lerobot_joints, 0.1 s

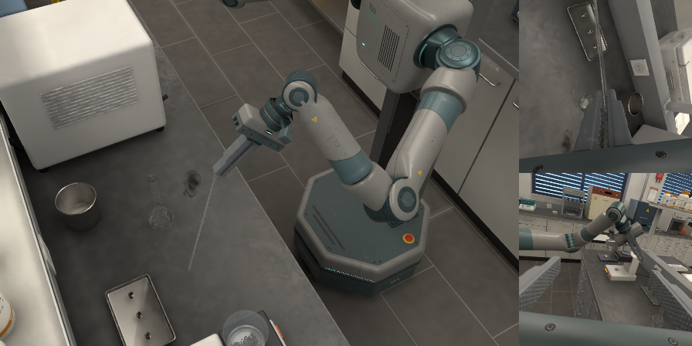R joints 54 44 10 139 -70 75 11, 404 -167 1395, 31 94 -15, 95 -30 7, 128. L joints 72 34 -36 105 50 -103 -60, 750 243 1237, 68 -10 -73, 70 -20 68, 6. Torso joints 761. Camera 1041 964 2195, -30 -55 -78, -89 46 1
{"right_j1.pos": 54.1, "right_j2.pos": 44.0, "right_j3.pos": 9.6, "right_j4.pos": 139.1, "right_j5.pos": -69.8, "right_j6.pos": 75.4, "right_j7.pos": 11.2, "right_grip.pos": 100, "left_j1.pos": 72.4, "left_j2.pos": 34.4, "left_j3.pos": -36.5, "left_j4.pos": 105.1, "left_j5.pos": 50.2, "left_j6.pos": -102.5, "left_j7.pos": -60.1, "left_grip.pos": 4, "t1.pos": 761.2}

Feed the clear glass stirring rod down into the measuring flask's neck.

{"right_j1.pos": 54.1, "right_j2.pos": 44.0, "right_j3.pos": 9.6, "right_j4.pos": 139.1, "right_j5.pos": -69.7, "right_j6.pos": 75.4, "right_j7.pos": 11.2, "right_grip.pos": 100, "left_j1.pos": 77.0, "left_j2.pos": 30.8, "left_j3.pos": -36.7, "left_j4.pos": 99.9, "left_j5.pos": 50.7, "left_j6.pos": -103.0, "left_j7.pos": -49.7, "left_grip.pos": 0, "t1.pos": 761.3}
